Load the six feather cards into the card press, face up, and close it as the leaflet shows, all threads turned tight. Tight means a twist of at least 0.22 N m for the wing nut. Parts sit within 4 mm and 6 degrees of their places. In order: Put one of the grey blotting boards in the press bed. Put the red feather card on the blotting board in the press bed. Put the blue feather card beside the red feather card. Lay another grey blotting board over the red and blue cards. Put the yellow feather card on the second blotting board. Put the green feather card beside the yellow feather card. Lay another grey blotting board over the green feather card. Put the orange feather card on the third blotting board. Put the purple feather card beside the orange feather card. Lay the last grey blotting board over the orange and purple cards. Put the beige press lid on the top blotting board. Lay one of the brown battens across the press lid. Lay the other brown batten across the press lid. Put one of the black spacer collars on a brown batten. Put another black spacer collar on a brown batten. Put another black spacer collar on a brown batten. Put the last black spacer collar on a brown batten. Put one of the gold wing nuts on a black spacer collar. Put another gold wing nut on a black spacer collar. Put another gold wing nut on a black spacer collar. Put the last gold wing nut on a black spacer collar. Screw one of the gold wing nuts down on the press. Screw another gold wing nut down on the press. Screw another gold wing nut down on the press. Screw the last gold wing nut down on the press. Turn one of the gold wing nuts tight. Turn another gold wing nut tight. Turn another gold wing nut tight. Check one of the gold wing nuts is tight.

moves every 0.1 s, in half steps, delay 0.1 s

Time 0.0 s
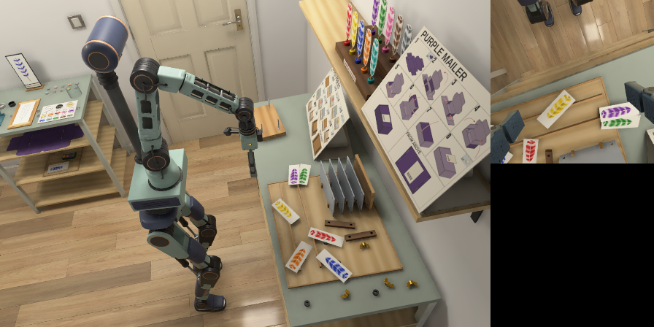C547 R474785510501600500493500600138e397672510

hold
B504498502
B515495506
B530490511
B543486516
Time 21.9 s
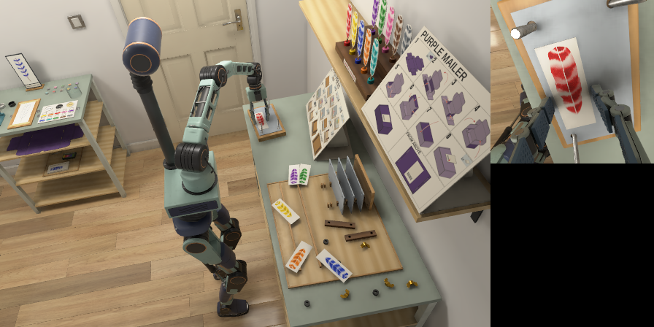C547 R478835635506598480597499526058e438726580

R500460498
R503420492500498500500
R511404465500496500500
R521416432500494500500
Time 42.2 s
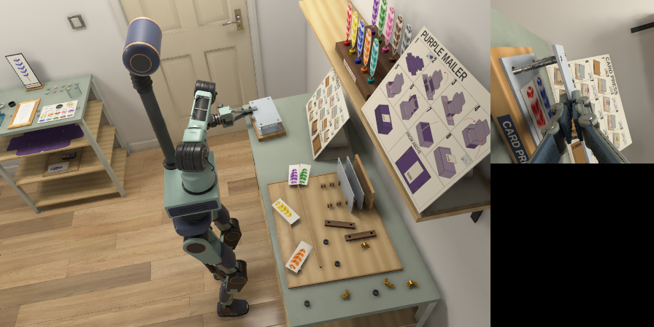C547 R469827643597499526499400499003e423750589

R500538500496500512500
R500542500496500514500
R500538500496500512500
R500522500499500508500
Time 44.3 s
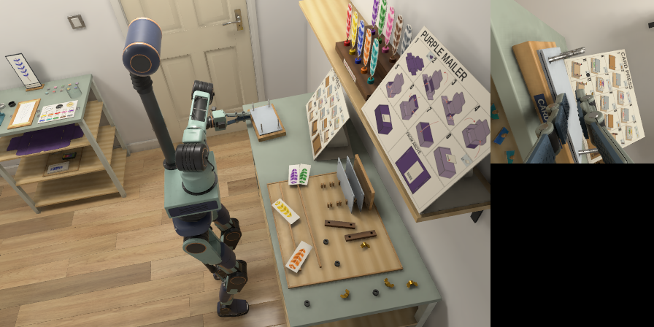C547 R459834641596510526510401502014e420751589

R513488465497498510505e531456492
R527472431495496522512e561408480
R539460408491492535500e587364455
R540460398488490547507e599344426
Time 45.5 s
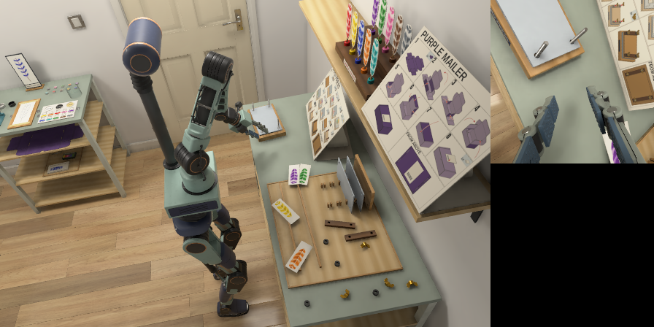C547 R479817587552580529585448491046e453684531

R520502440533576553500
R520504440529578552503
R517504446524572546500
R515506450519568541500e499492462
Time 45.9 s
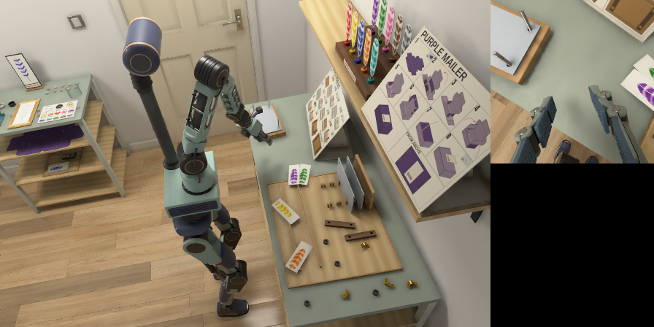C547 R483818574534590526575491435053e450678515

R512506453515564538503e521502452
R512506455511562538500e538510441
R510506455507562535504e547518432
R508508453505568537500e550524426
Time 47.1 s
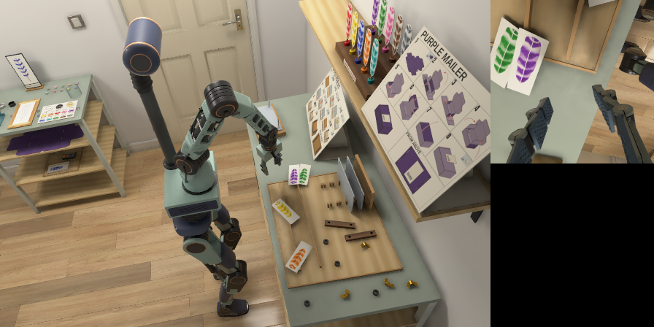C547 R492824534502598520420514442063e459682483

R520522378e488518422
R520522382
R520522382
R518520395498500500500
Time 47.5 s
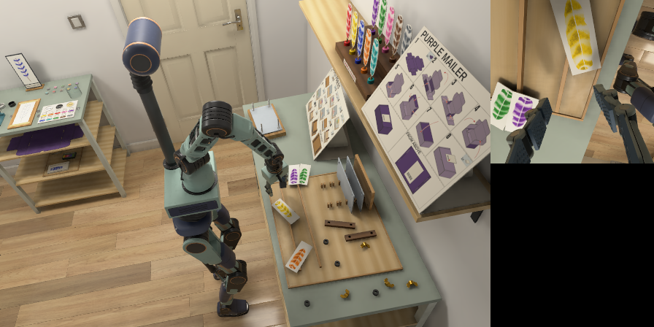C547 R497829506502598521420514442066e457686465

R515514417
R509510449
R505504480
R502500498
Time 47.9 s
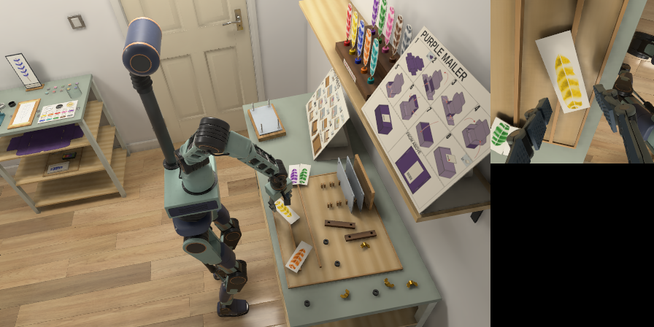C547 R499832491501598521420513442066e453691453

hold
hold
R504512501
R510530499
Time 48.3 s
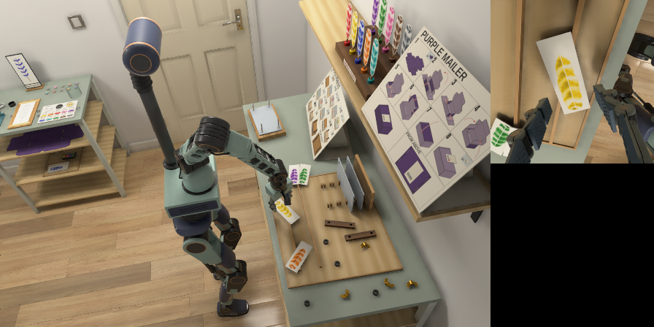C547 R499832491502598520420513442066e454691454

R512540500
R508540501498500498500
R504530501
R502512500
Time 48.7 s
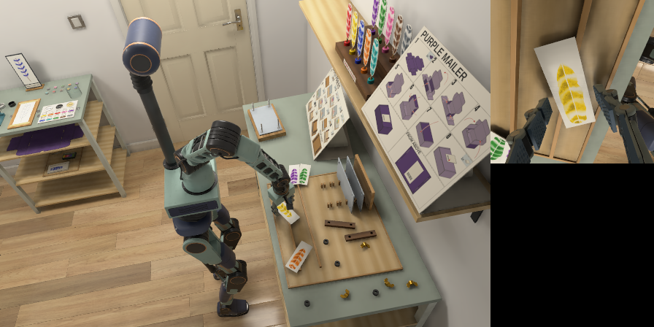C547 R501840491502598519420513442066e461696454

hold
hold
R500500500500500500480
R500500500
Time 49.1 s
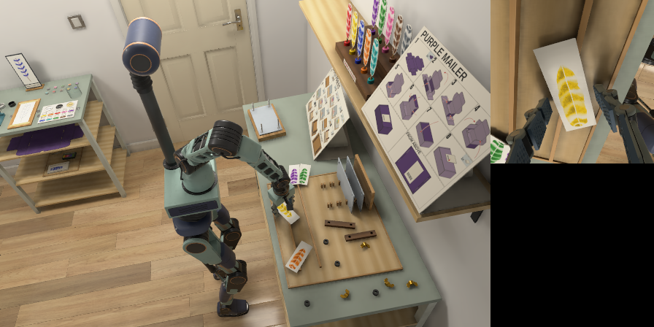C547 R502841491503598519420513442066e462696454

hold
hold
hold
hold
R499462510500502500495
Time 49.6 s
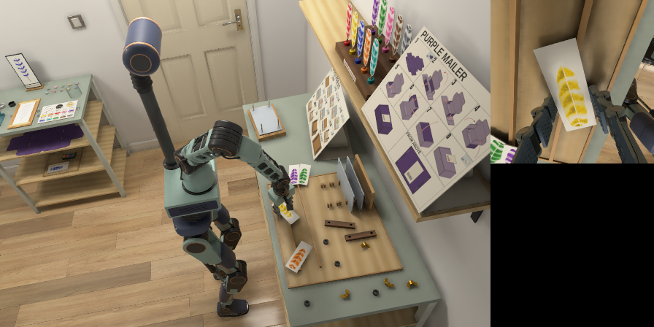C547 R502841491502598519420513442050e462696454

R499428526
R494430562499504504500
R493448600501508504500
R492464622501508504500
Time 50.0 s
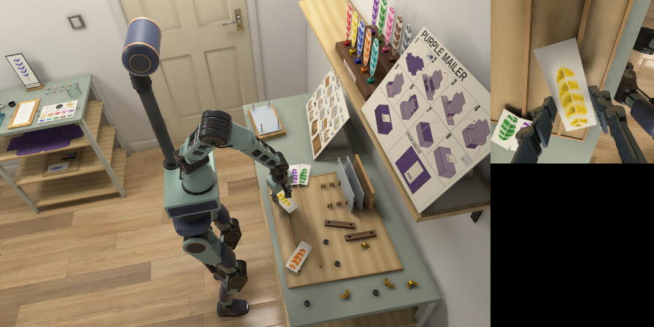C547 R501828501502598519418513444050e456689459

R489476626501508504500
R491482626503508504500
R491486628503508504500
R491488628503508504500
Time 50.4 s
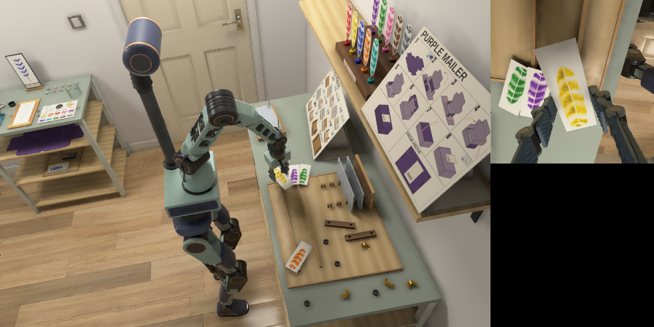C547 R499823528500598519414510450050e460684476

R491488626502508502500
R491488626502510502500
R491488626502510502500
R491488628501508504500
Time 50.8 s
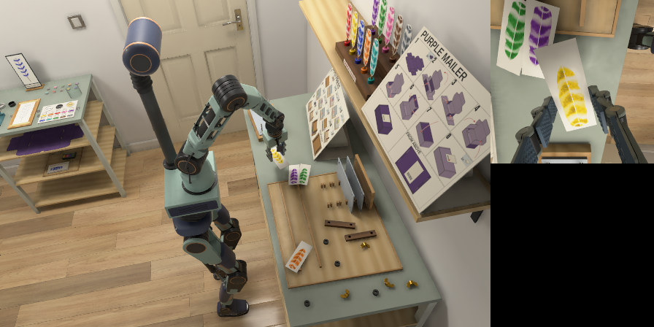C547 R497820557499598520411508456050e465684493

R491488624501508504500
R491488626502508502500
R491488628502508502500
R491488626502508502500
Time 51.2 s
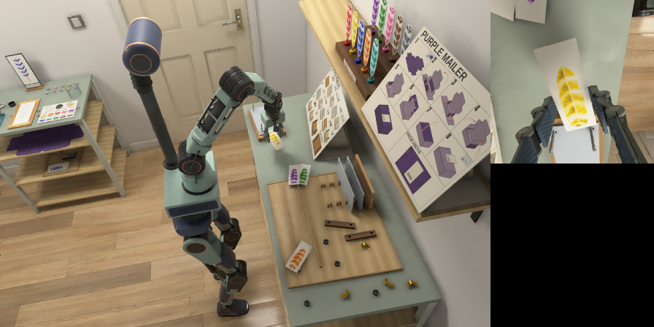C547 R495818585498598520408506461050e470688510

R491488624502508502500
R491490626502508502500
R491492624502510502500
R491496626502510502500
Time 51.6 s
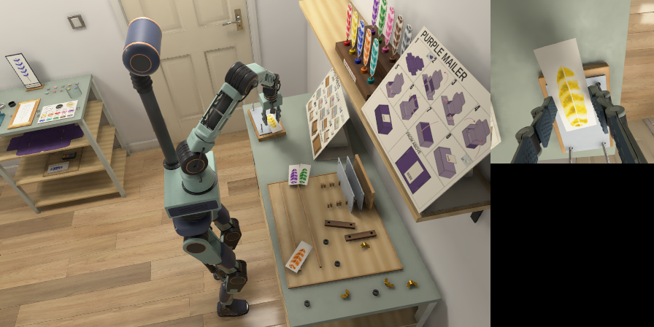C547 R493815613496598520405503467050e473695528

R492506622502508502500
R493532612502508502500
R496558592502508502500
R497570552
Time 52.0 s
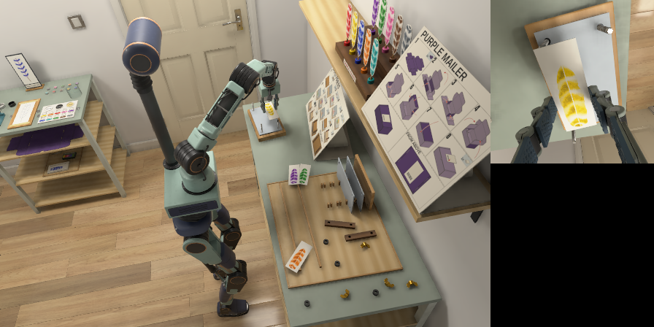C547 R491820638495598520404500474050e473708547

R500564518
R502538500
R503514496
hold
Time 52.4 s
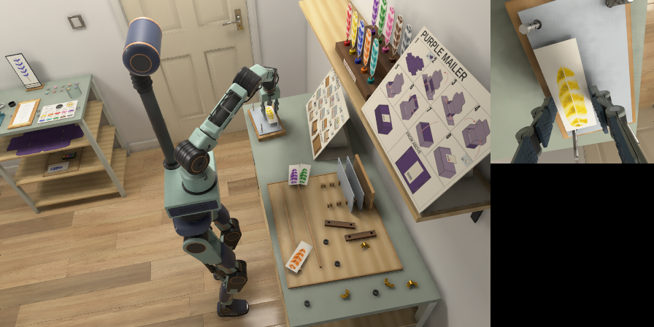C547 R491831643495598521403501475050e474718554

hold
R502512500
R502524500
R500520500
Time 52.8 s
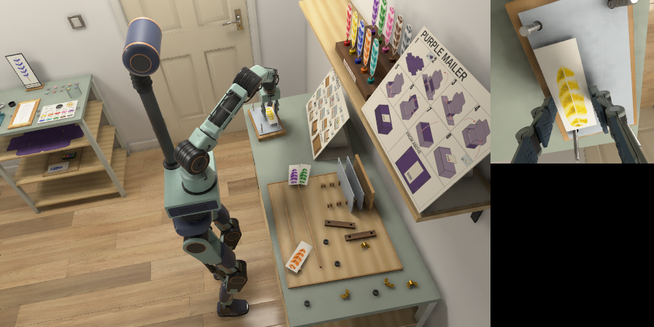C547 R491832642495598521403501475050e475719554

R500506500500500498510
R500498498500500498508
hold
R500500500
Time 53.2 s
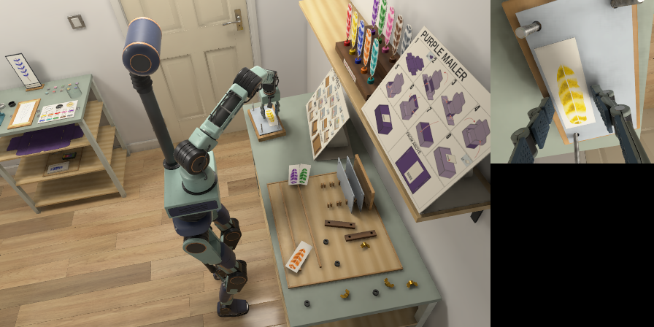C547 R491834642496598521403501475058e475719555

hold
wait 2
R500462498
R503424492500502500500
R509412461498506502500
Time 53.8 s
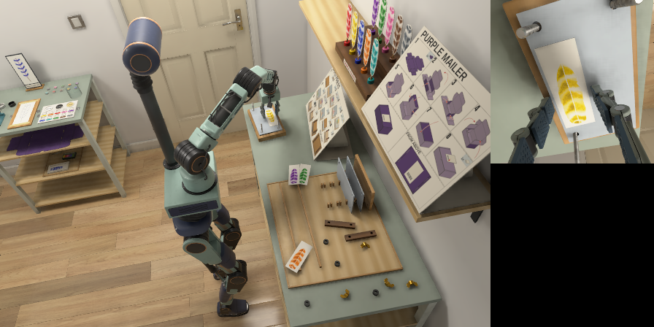C547 R491831642496598521403501475058e474718554

R518432426494510501503
R528462399494510501500
R530490383494510501503
R532510379494512501500
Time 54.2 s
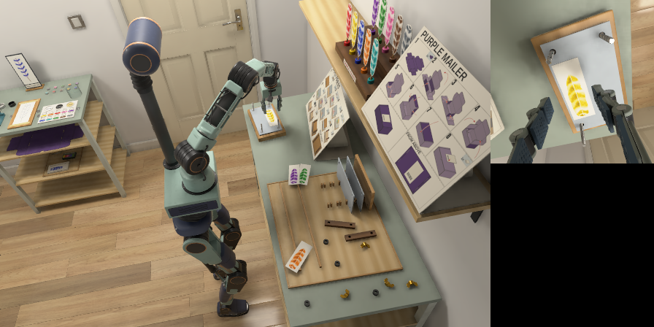C547 R495816628497598519402501481061e472704542

R532516379494512501500
R530516381494510501500e507474436
R533518377494510499503e505476436
R532520379494512499500
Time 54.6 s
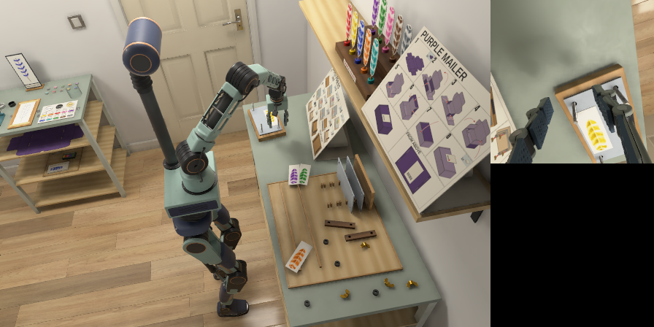C547 R501819602498599516401500489062e473696527

R530522381494512501500
R530524381494512501500
R532528383494510499500
R532532381494512499500
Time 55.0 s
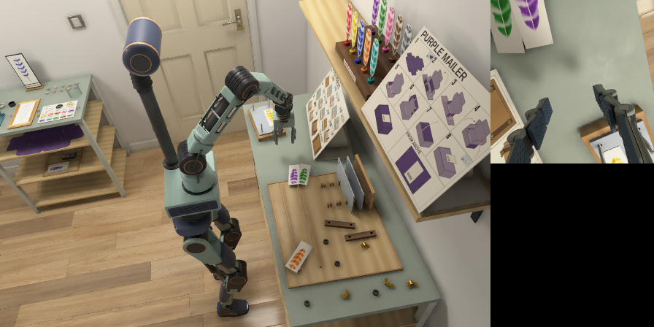C547 R508824575500599513400500498065e474692515

R529534387494512499500
R522530410494508499500
R517526434496506499500
R511516465
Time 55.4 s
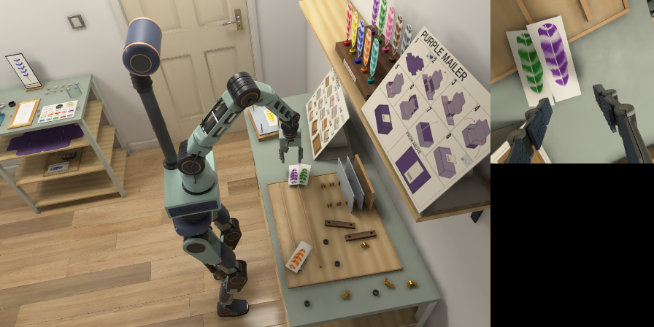C547 R514831551501600509400500506065e476692506

R501506490498502500500
hold
R500498502
R500502500498500498500
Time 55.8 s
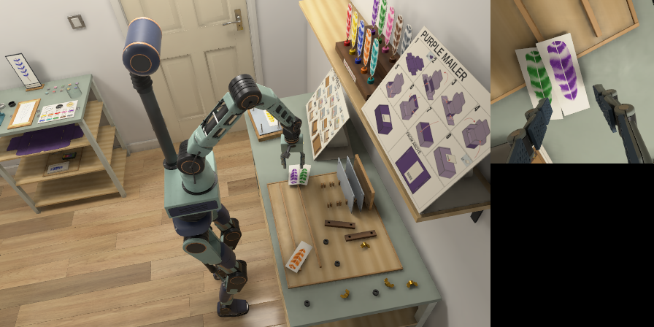C547 R516833547501600508400501508065e476693505

R501520496497498490500
R499536494498496482500
R499540496500496486500
R501534496499498492500
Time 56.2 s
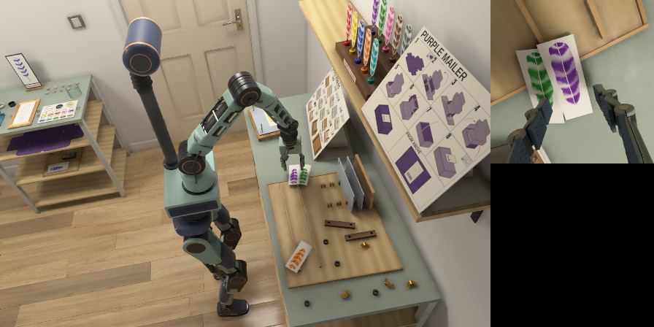C547 R516837546508599507401508506065e476693510

R503520496499500496500
R500506498
hold
hold
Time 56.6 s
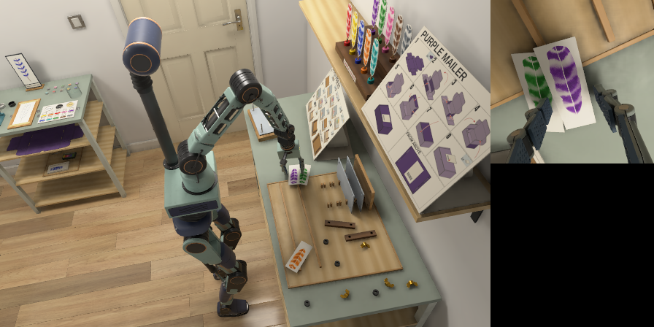C547 R516842546512599507401512505065e476694515

R500500500500500500481
hold
hold
hold
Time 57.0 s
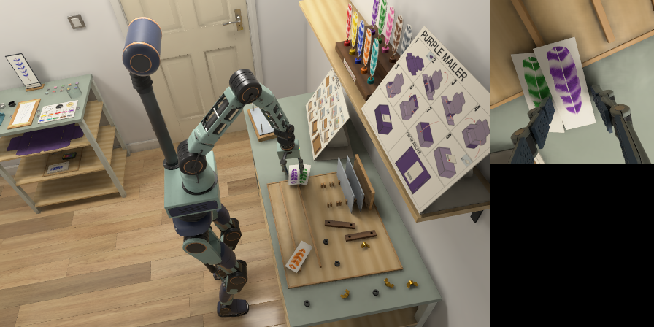C547 R516842545512599507401512505052e476694515

hold
hold
R500500500500500500495
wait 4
R500464486504514499500
R496436467508532499500
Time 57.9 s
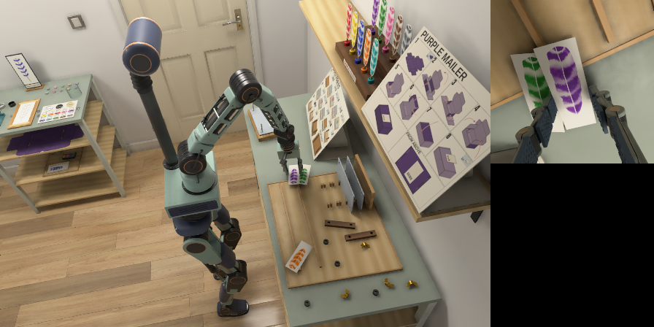C547 R516842545512599507401512506050e476694515

R488452426514558500500
R483486389518584500500
R481504372520594501500
R481508372518592502500
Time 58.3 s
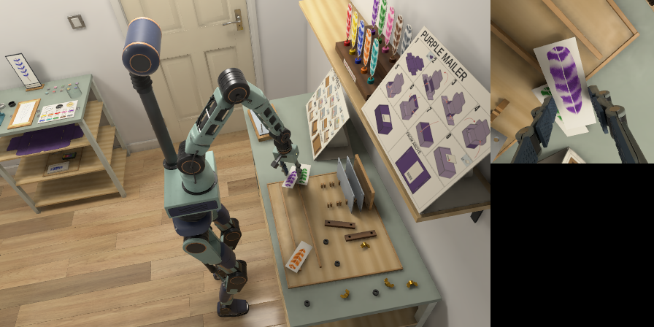C547 R514833531517598510412510547050e467686504

R485516401512572504500
R490522438505548505500
R496516471501524504500
hold
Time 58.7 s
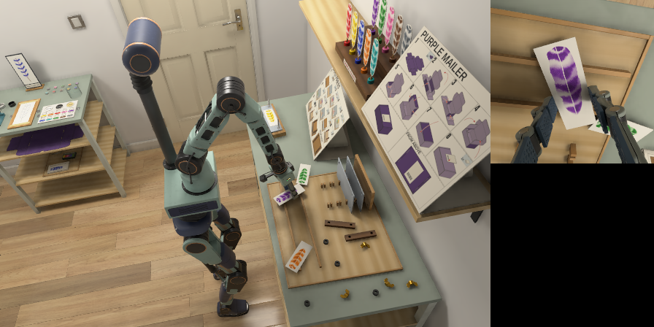C547 R510836509521597511450501586050e467685492

hold
hold
R502508500500500498500
R500516500
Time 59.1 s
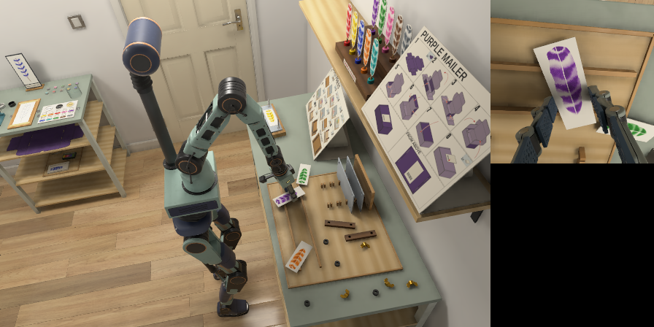C547 R510837508520597510453501588050e467686492

R500518500498500500500
R500514500498500500500
R500508500
R500502500500500500510
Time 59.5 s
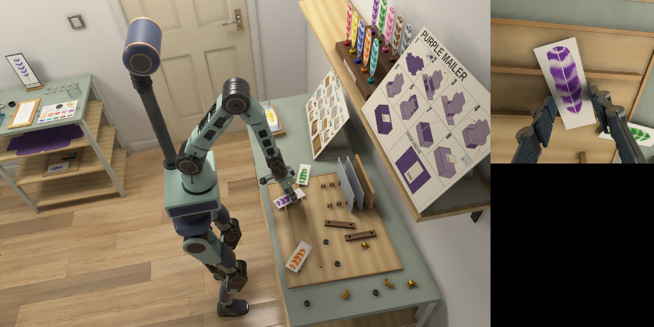C547 R510840508521597509453502588050e470688493

R500500500500500500508
hold
hold
hold
